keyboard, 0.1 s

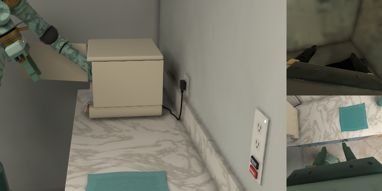R -332 345 1123, 46 88 10, 20 0 -98, 50. L -27 593 1692, 91 40 -8, -19 26 -95, 109. Camera 1549, 0 34 94, 100 -1 0

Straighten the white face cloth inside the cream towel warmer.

L> a1 s3
